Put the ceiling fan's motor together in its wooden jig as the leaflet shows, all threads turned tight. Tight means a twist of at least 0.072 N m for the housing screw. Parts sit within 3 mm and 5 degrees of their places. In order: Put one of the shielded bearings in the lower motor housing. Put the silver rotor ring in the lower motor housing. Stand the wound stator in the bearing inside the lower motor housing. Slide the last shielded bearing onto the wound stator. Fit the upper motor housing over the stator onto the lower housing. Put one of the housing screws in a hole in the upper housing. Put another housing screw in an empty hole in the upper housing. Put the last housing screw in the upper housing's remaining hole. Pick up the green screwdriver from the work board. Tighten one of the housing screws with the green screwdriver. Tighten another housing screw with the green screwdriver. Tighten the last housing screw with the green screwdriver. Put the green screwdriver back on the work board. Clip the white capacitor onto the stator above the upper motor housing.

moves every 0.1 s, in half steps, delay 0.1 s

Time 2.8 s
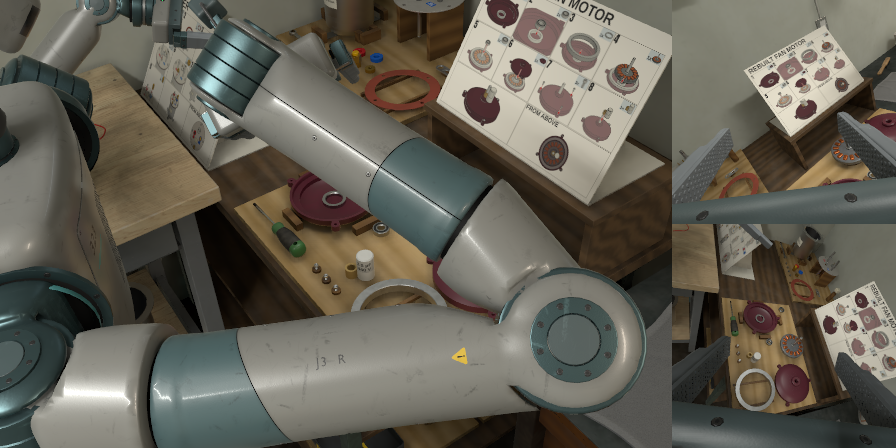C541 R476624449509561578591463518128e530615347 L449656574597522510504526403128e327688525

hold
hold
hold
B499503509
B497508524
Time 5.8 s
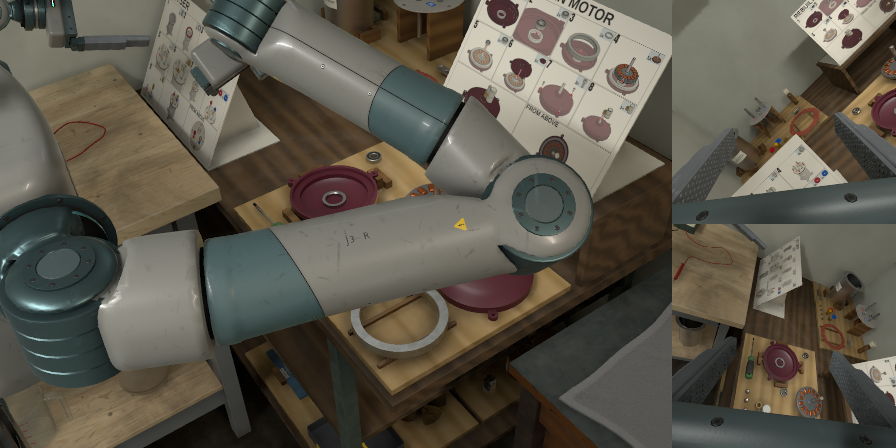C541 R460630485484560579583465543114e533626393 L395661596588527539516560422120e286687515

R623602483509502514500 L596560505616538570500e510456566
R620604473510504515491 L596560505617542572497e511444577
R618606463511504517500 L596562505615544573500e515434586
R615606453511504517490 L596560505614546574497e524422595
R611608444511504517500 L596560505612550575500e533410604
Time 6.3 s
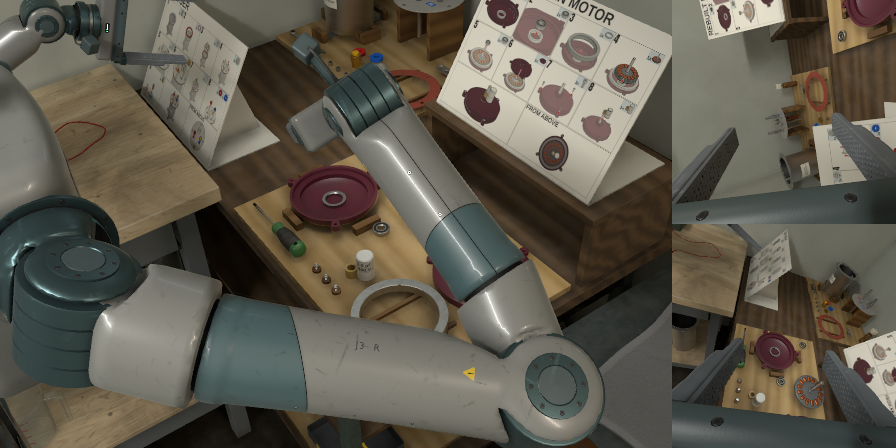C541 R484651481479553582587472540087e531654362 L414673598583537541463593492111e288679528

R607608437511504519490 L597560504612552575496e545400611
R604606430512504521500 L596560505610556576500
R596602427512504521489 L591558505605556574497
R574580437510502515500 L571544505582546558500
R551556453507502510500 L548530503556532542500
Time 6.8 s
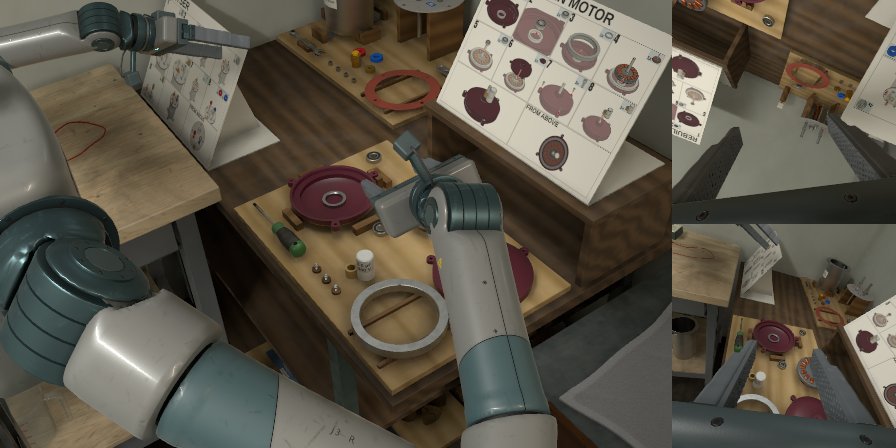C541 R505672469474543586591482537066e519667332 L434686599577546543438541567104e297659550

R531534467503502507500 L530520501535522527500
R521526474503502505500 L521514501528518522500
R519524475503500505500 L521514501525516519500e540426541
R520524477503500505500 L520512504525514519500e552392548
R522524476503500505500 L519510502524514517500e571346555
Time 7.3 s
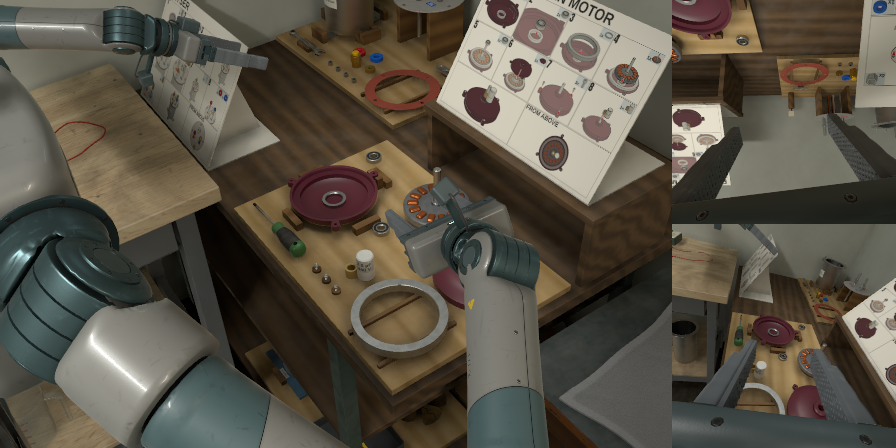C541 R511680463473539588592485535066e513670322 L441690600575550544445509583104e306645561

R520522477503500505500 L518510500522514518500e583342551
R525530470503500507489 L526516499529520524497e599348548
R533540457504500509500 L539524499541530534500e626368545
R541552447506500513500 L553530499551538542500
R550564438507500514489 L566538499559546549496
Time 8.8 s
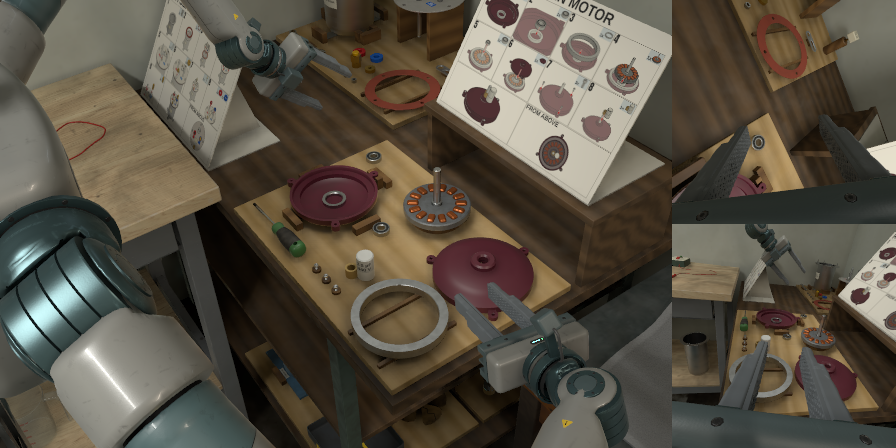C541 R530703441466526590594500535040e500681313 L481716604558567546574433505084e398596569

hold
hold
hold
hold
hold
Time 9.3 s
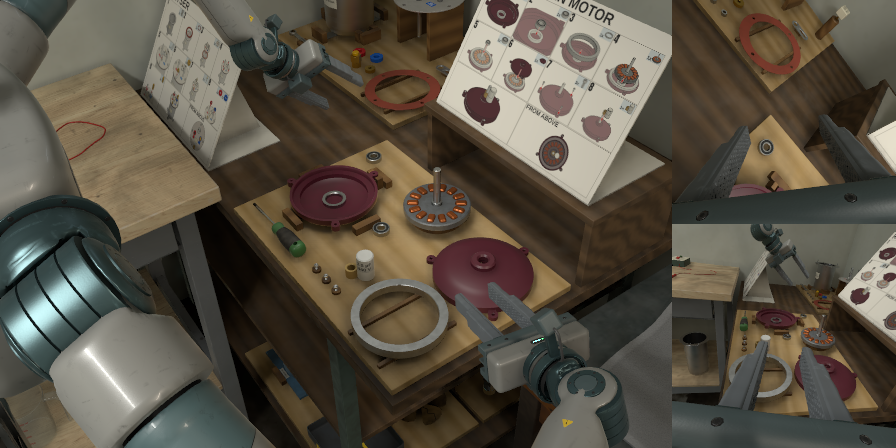C541 R530703441466526590594500535040e500681313 L484718604557568546580441490084e405597567

hold
hold
R495496498
L495496498
hold
hold
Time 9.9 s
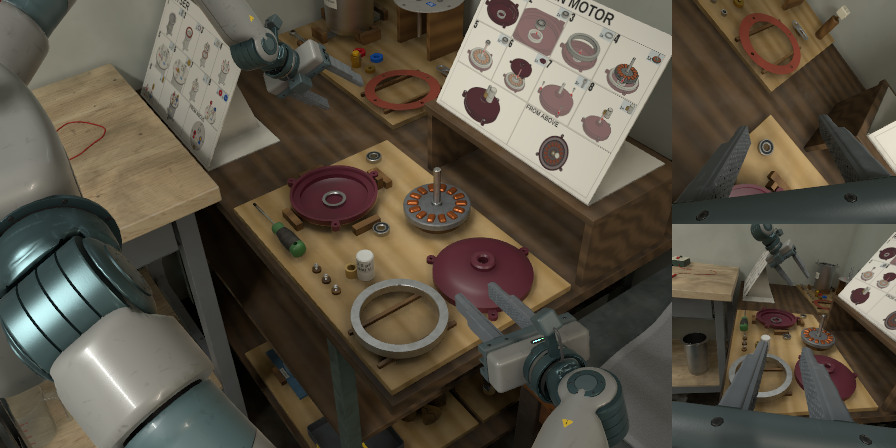C541 R530703441466526590594500535040e500681313 L484718604557569546580441490084e405597567

hold
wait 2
L496494502
L493488503499500498500
L488482508498502496500e482492504
L483474511496504495500e472488507
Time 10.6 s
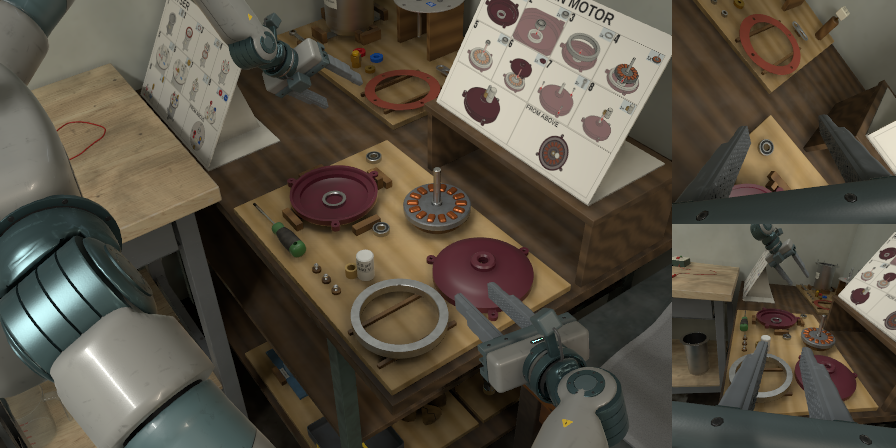C541 R530703441466526590594500535040e500681313 L484717604557568546580440490084e404597567

L477466513495504494500e462484509
L471460514493504495500e450478511
L465456515490506494500e437476513
L460452513490508494500e426474513
L452450512488508494500e418476513
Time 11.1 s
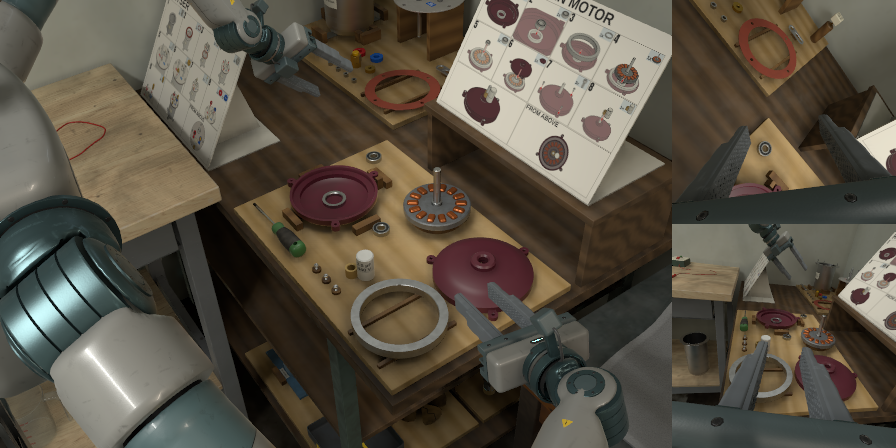C541 R530703441466526590594500535040e500681313 L480711607560568542577437490084e395592569

L444448507488510493500e404476513
L435450503486510494500e394480511
L428452497484510494500e384486509
L421458489482512495500e376490507
L418464482483512497500
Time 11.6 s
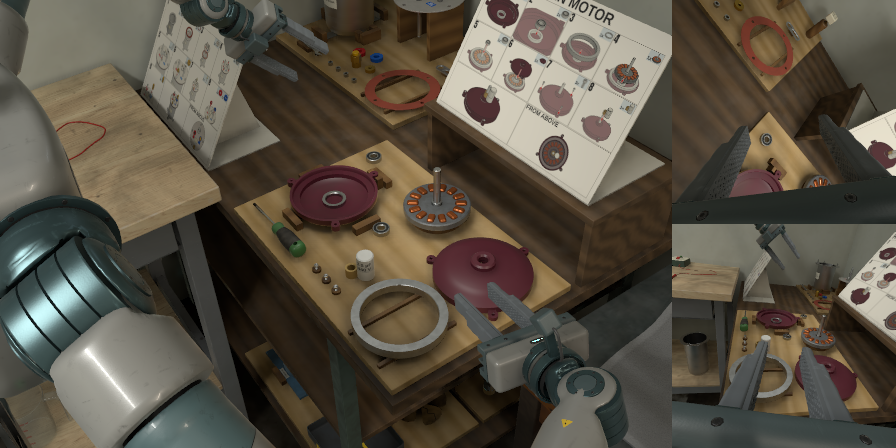C541 R530703441466526590594500535040e500681313 L467700608566569530574433492084e375587571

L412472474481514498500
L412482465480514501500
L410492457480514501500
L413502449481516502500e370550494
L418512442482516504500e374564492
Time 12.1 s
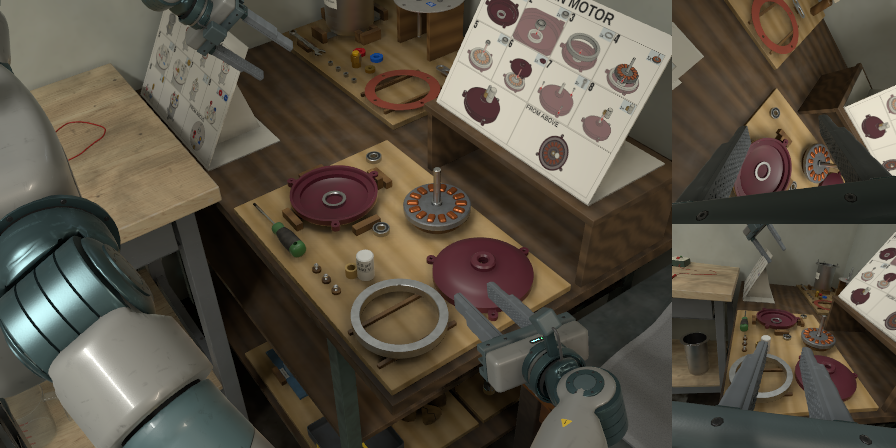C541 R530703441466526590594500535040e500681313 L452696604568571517573432494084e348589571

L421522438485516505500e379580490
L429532437486516507500e390590489
L439538434488516508500e403600487
L452544432491516509500e419612488
L463548433495516509500e429622488
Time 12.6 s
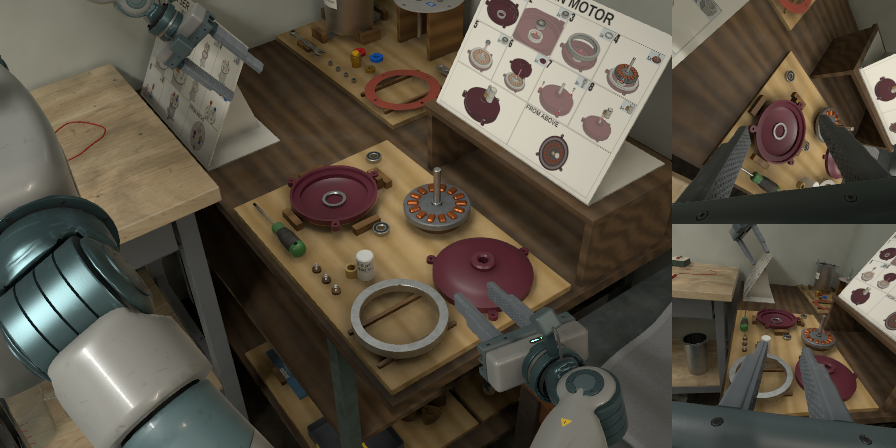C541 R530703441466526590594500535040e500681313 L436702590567575500574434493084e324603569

L477548438498514510500e446626489
L489548441503512510500e463626491
L503546447504512509500e475632490
L518542454508510507500e491634491
L527536460510508506500e507632492
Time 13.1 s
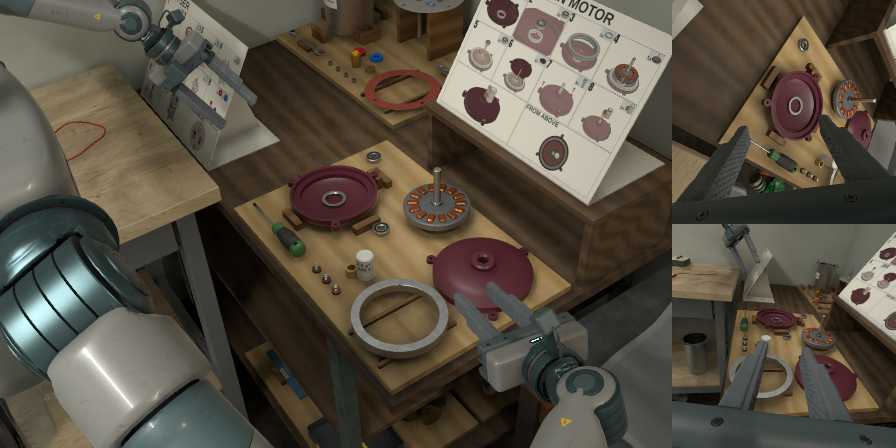C541 R530703441466526590594500535040e500681313 L432712579561579494577438486084e313626567

L539526466512506506500e522624494
L549520472513504505500e533620495
L556510477517500503500e543608497
L560504482518500500500
L560496486517498498500
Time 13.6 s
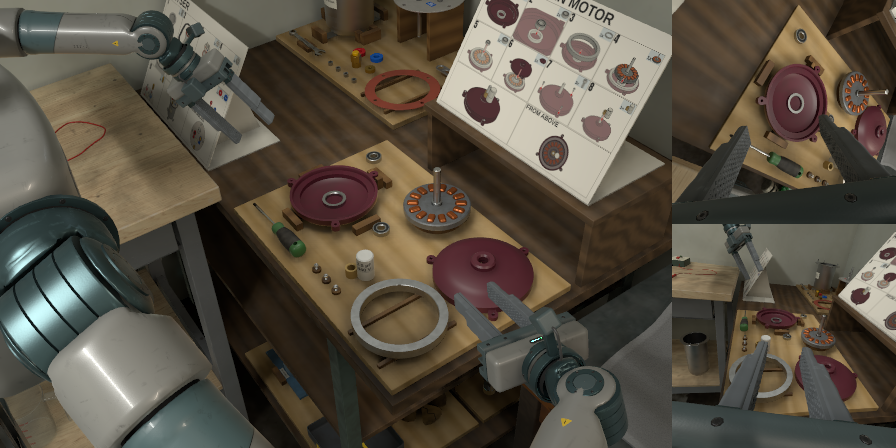C541 R530703441466526590594500535040e500681313 L441717573558581499579443478084e317650566

L560488491517496498500
L558484492516496497500
L557478494516494497500
L551478495513494496500
L547478495512494497500e550538502
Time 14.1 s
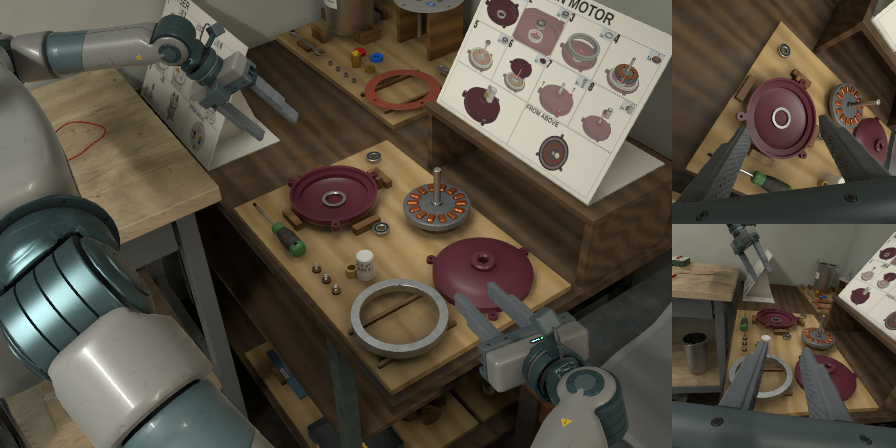C541 R530703441466526590594500535040e500681313 L453715572559580510579445473084e327665565

L539478497511496495500
L530480499509496496500
L521484498
L513490498504498498500
hold
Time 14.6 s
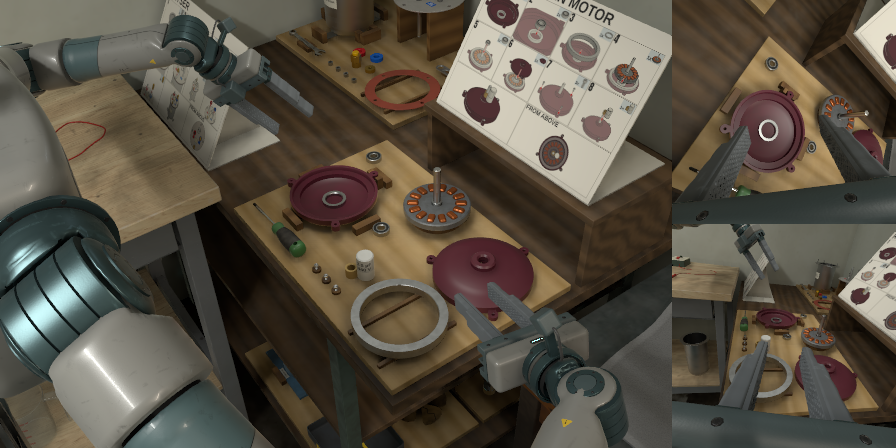C541 R530703441466526590594500535040e500681313 L460711571561578516578444472084e335671565

hold
hold
L500500500502502499494
L508508507505506502500
L522522518512512506493
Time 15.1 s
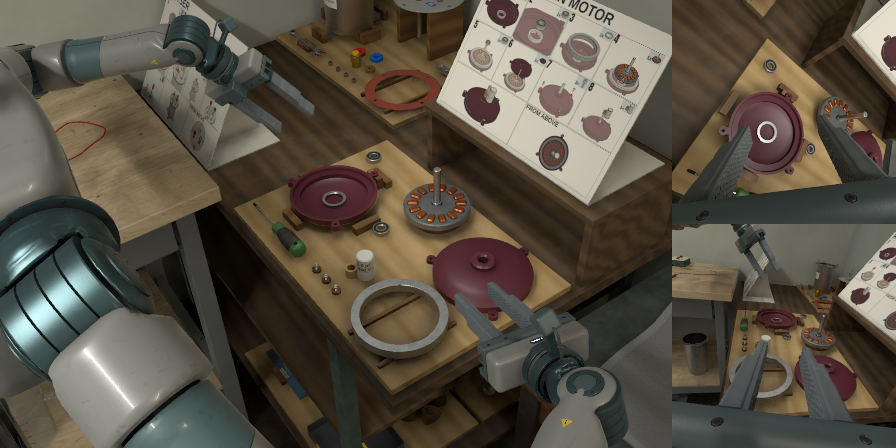C541 R530703441466526590594500535040e500681313 L461711571561577517578445472078e336672565

L544546536524524513500
L565568555536534516494
L581586570546542518500
L590594576553546517494
L595596581555548513500
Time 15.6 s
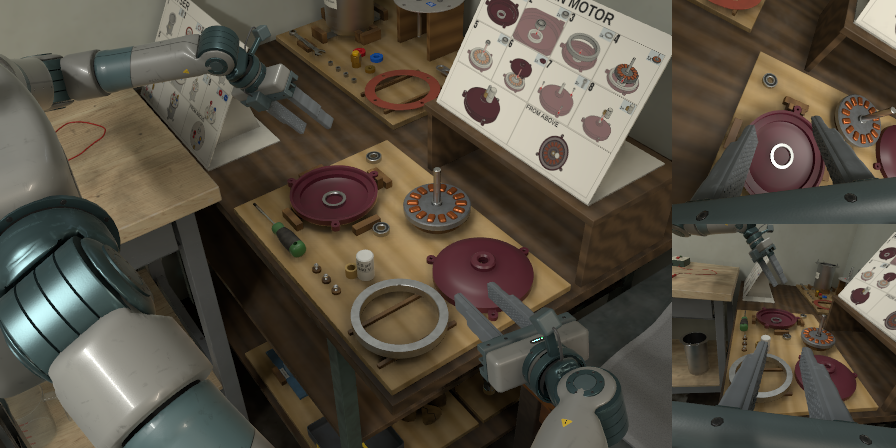C541 R530703441466526590594500535040e500681313 L472723581558579521574460447061e346677565

L597596580558550510494
L597594580558548505500e586532485
L589588574555546500500
L574570562547538497500
L553550545536528496500
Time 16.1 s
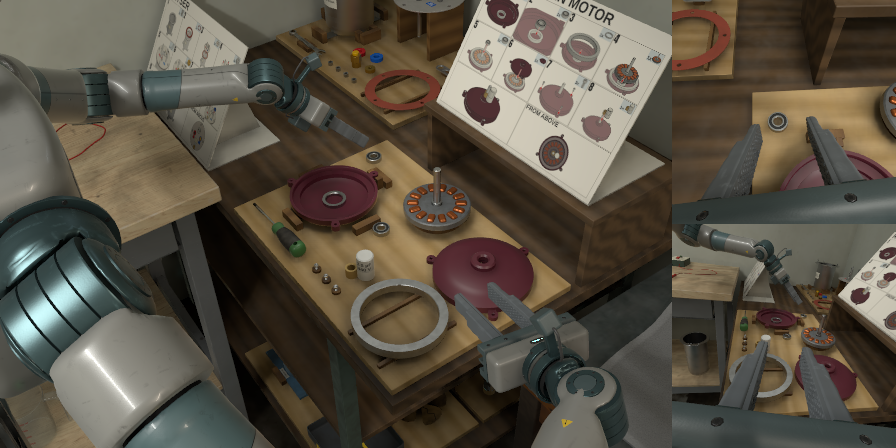C541 R530703441466526590594500535040e500681313 L491742597562572530553490416055e364684563

L531528527
L513510514512508497500
L504502505
hold
hold
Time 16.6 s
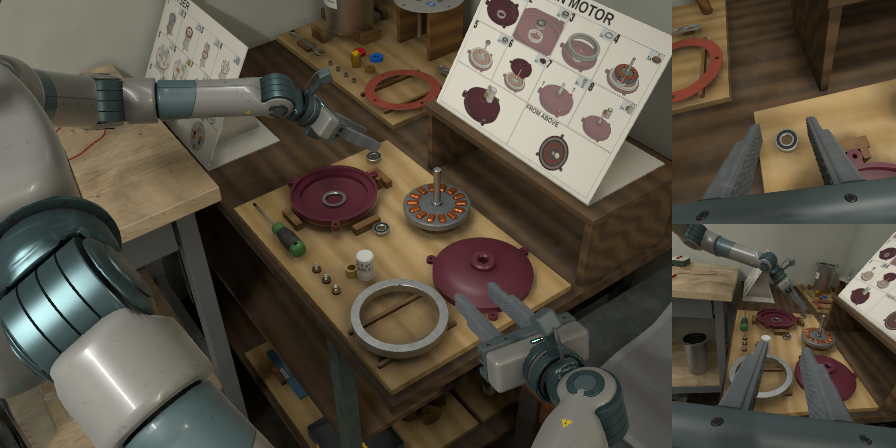C541 R530703441466526590594500535040e500681313 L497747601566567532544500410055e370687561

L497498499500500500500
L497500499
L501508502
L506522504
L512538506
L514550506
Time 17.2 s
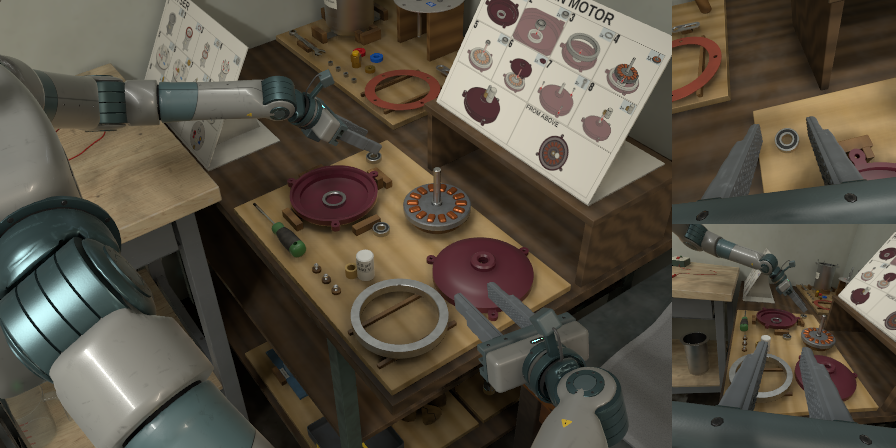C541 R530703441466526590594500535040e500681313 L498749602567567532544500410055e371687560

L512548507
L509536505
L504520503
hold
hold
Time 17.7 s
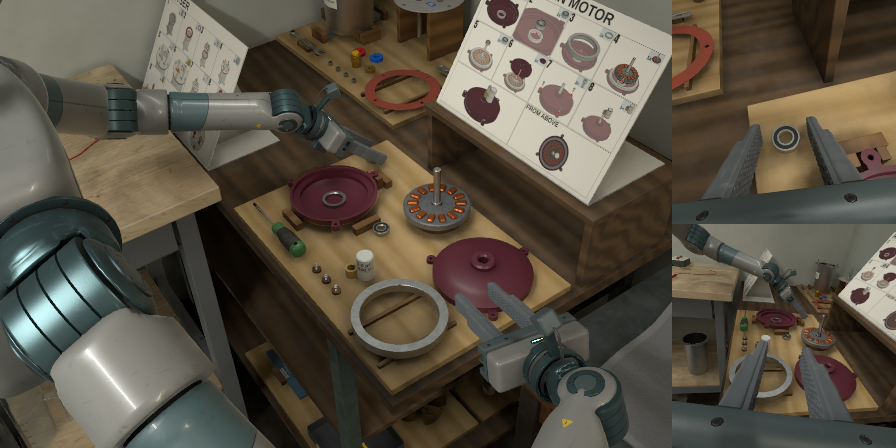C541 R530703441466526590594500535040e500681313 L500757603567567532544500410055e376690558

hold
hold
L499498498500500500460
L499498498500500500460
L499496498500500500460
L497496499500500500490
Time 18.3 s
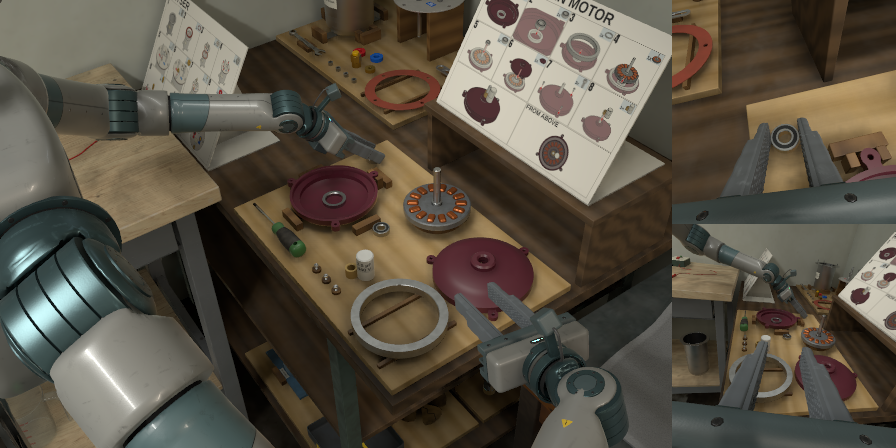C541 R530703441466526590594500535040e500681313 L500758603566567532544500410033e376691557

L498490501500500500490
L498480501500500500490
L494462492
L484446477500504500500
L469440450500510500500e451474522
L451446422500516500500
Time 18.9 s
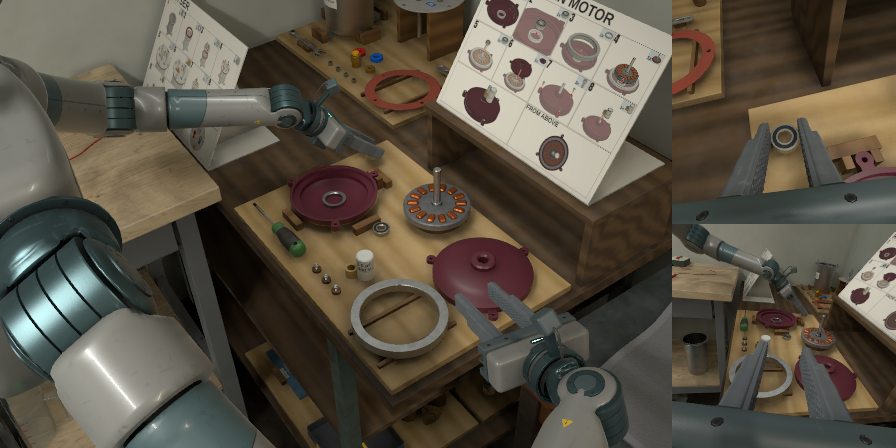C541 R530703441466526590594500535040e500681313 L500753602566568532543500410033e374689559

L435462394500522500500
L422482376498526501500
L419500370498528501500
L422516371498528501500e417492498
L433524390499524498500e433496495
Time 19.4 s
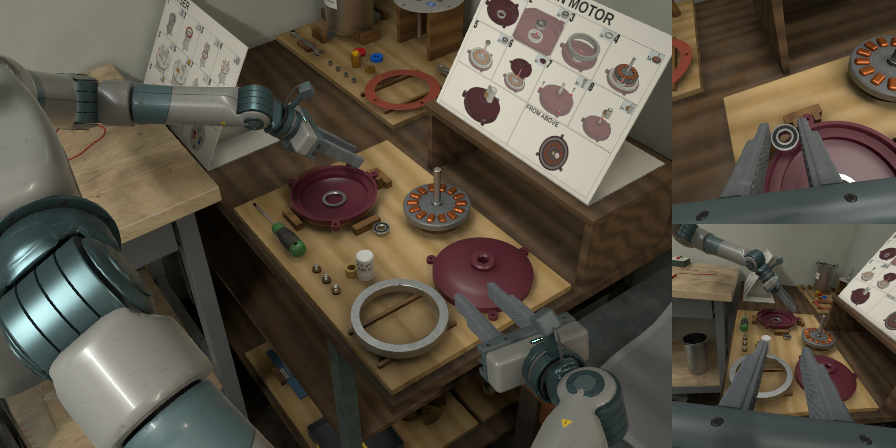C541 R530703441466526590594500535040e500681313 L488746582570568523531501405033e357686561

L449524418499518498500
L468518447
hold
L493504486
hold
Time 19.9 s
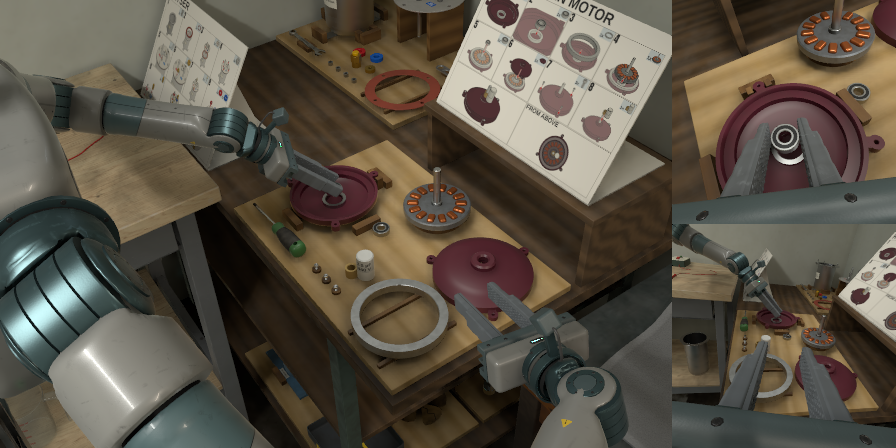C541 R530703441466526590594500535040e500681313 L478751567572567515520500402033e346686560

hold
hold
L497502499
L497506499500502500500
L499512498
L499518498
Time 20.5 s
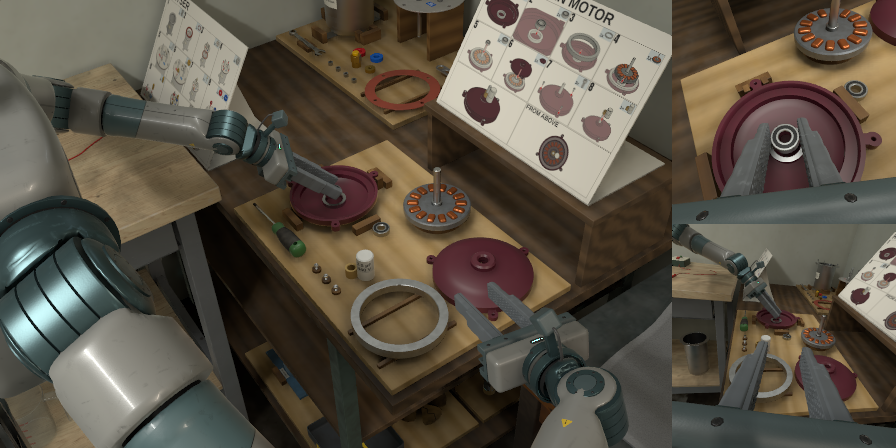C541 R530703441466526590594500535040e500681313 L478751566572568514519500402033e346686560

L499522498
L497524499
L497520499
L497514499
L495514498
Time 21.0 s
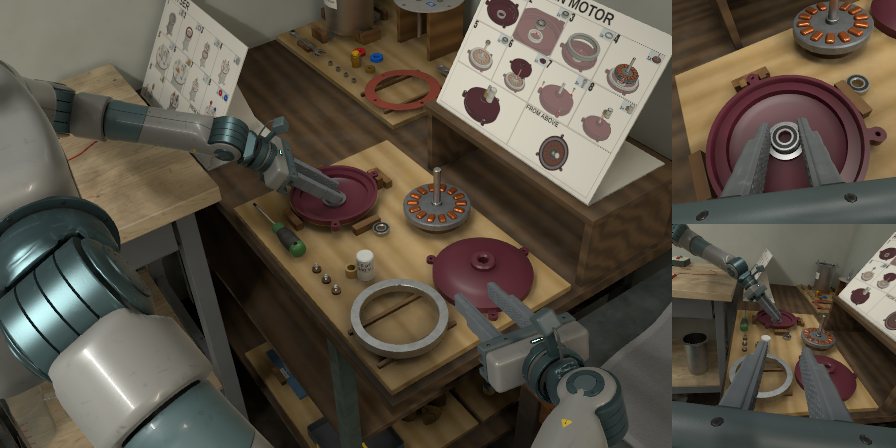C541 R530703441466526590594500535040e500681313 L478755566573567514518500402033e347688559

hold
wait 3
L497508499
L497506499
L497502499
L497498499499500503511
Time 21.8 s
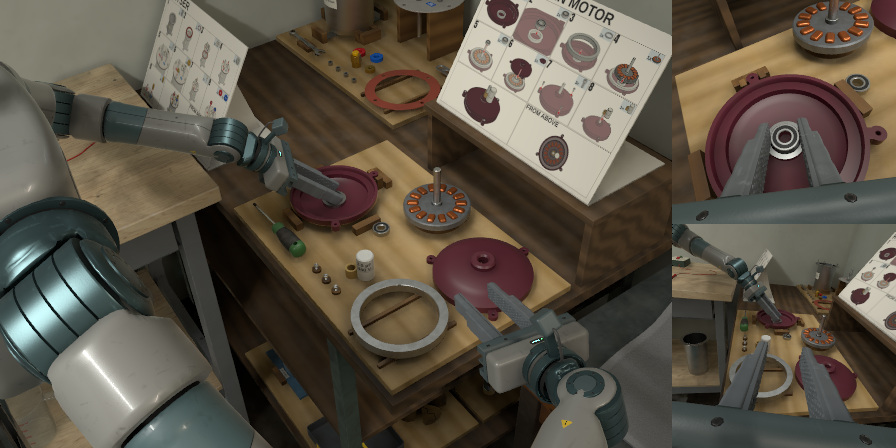C541 R530703441466526590594500535040e500681313 L478755566573567514518500402033e347688558

hold
L496496500
hold
L497494499
L499490498
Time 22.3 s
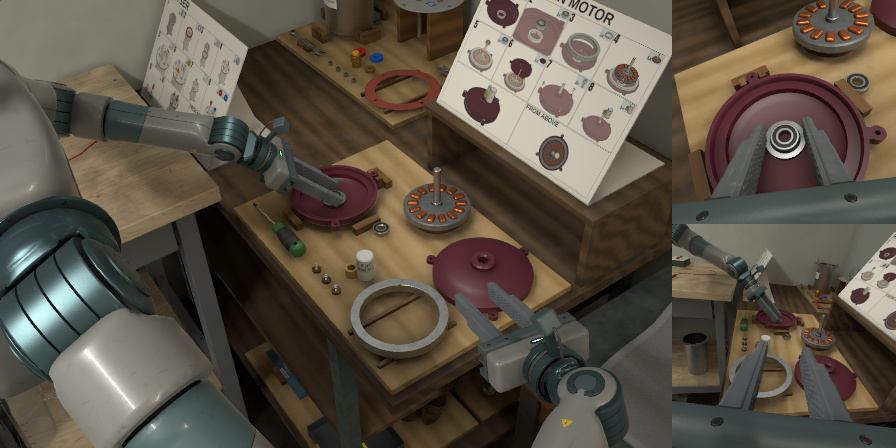C541 R530703441466526590594500535040e500681313 L478755566572568514518500402044e347688559

L499484498
L498480501
L498478501
hold
L499490498
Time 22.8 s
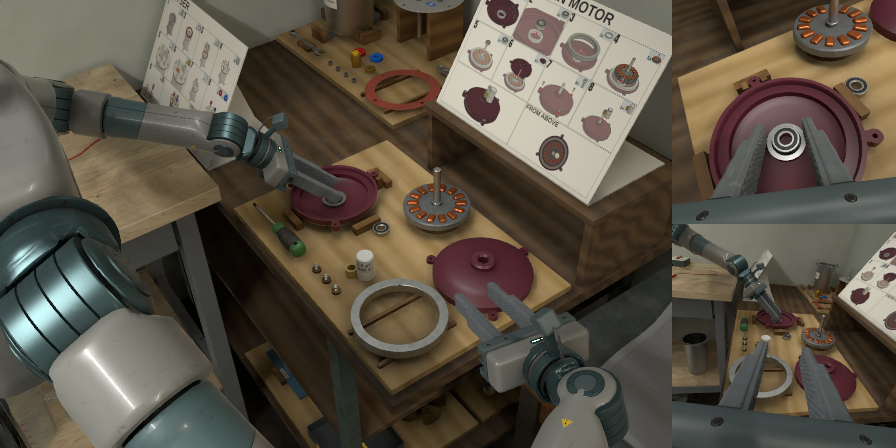C541 R530703441466526590594500535040e500681313 L478752566572568514518500402044e346686559

hold
hold
L497498499500500500470
hold
hold
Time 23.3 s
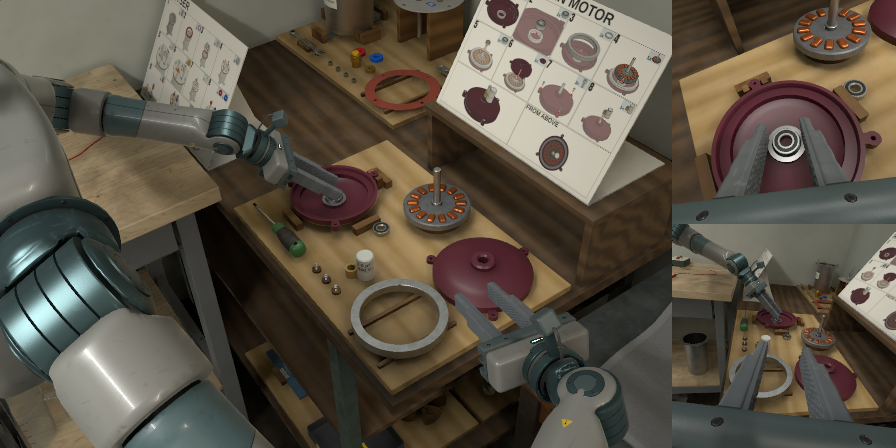C541 R530703441466526590594500535040e500681313 L478751566572568513518500402023e346686560

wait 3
L499504498
L499510498
L499522498
L499530498e510512493
L499536498e511516490
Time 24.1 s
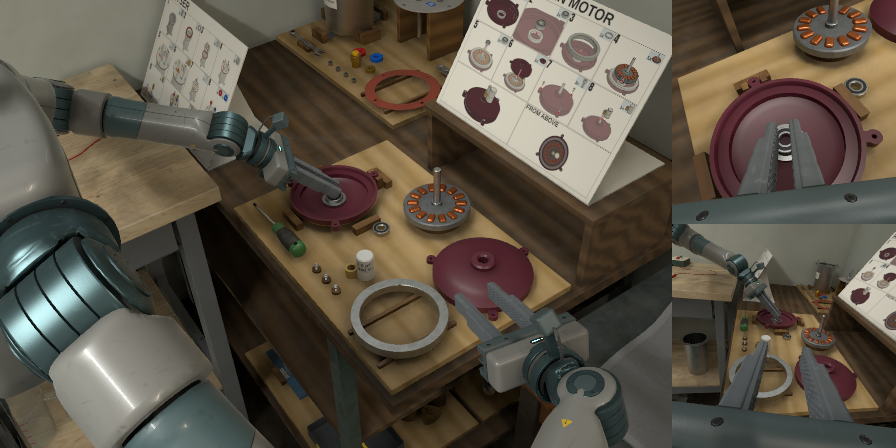C541 R530703441466526590594500535040e500681313 L478753566572568513518500402014e346687559

L496546500e511516490
L495550498e510518488
L494550501e511516490
Le512516492
hold
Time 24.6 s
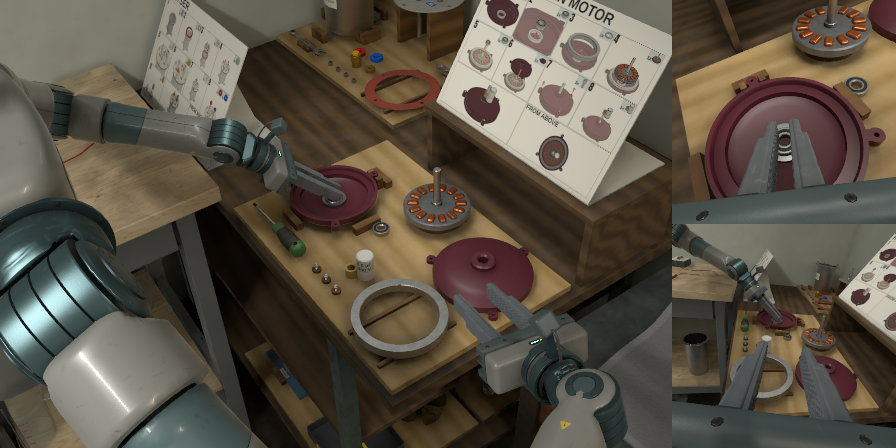C541 R530702440466526591594500535040e500681313 L479754566575565514518500402014e347688558

hold
hold
hold
L493516499
L495488498
L496472497
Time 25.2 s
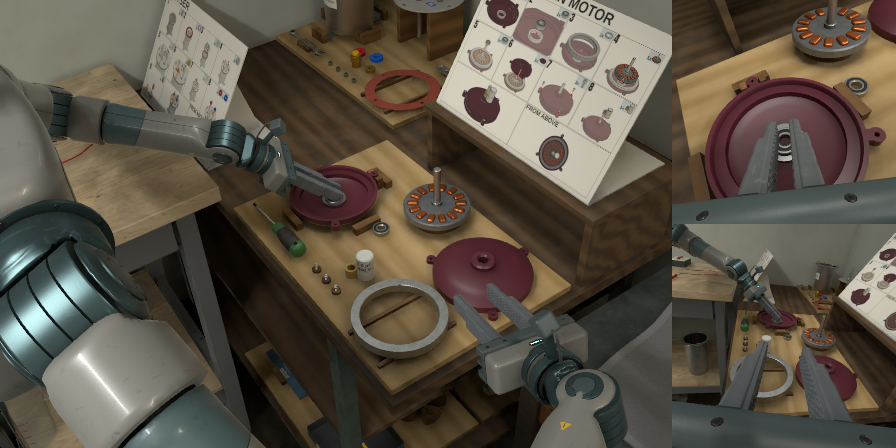C541 R530703440466526591594500535040e500681314 L478754566575565514518500402014e347689558

L501458488497498508508
L509446464499498512500e525482515
L515448430496498520514
L530458397495496527500
L540470372492496535512
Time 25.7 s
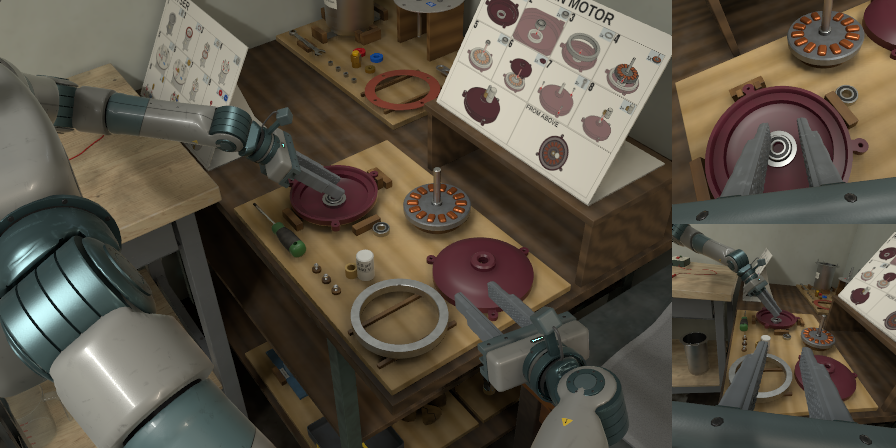C541 R530703441466526590594500535040e500681313 L480748562569571514519500402033e349686560

L546478356492494539500
L547480348491494542512e666536466
L544484343491494542500
L542484344490494543512
L542490344490494543500
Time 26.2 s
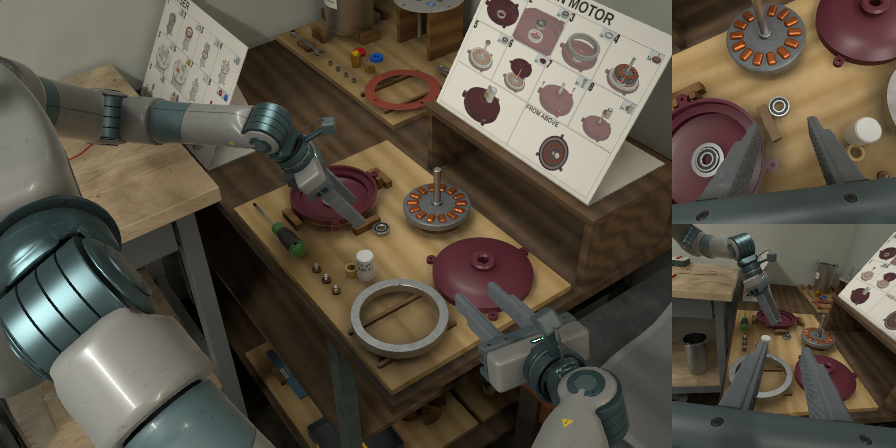C541 R530703441466526590594500535040e500681313 L489744534549587511523500403057e376693555

L542494344490494543511
L544500343490496543500e676498410
L544504343490496543511e672478410
L542512348489496541500e660462413
L537518360490494538504e641460414
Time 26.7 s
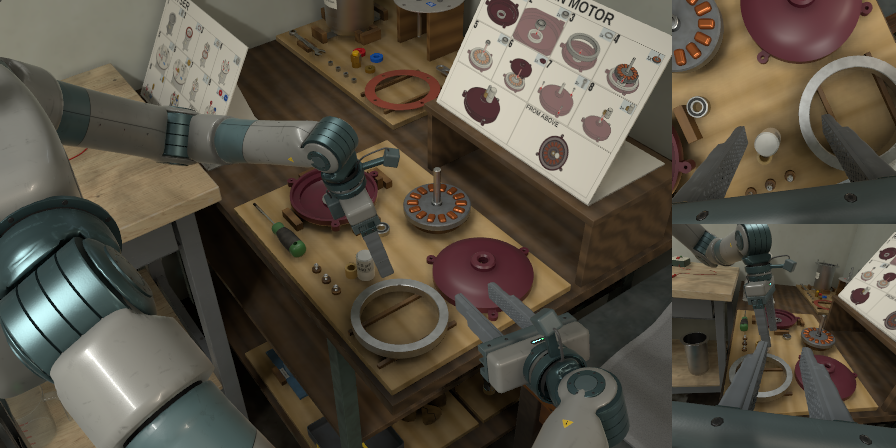C541 R530703441466526590594500535040e500681313 L498743503521598506527500404091e411695540

L528520389492496530500e607470423
L521518419493496521500
L510512453
hold
L498502492
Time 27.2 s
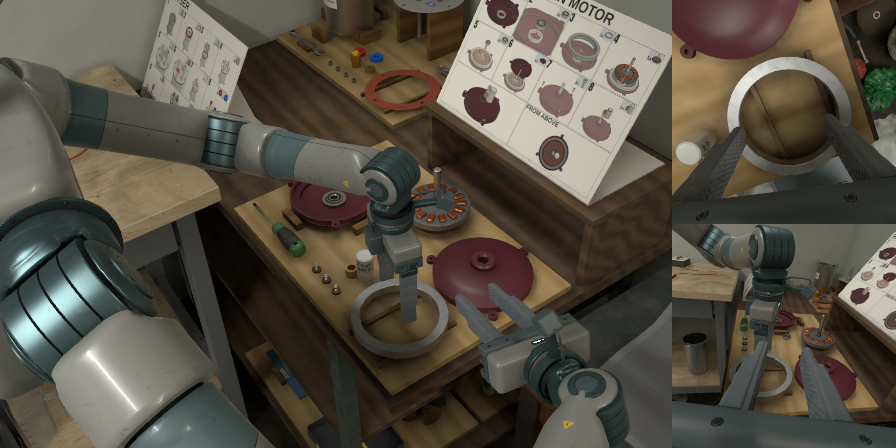C541 R530703441466526590594500535040e500681313 L504747482501600501530501405095e432690526

hold
hold
hold
hold
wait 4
L499510503
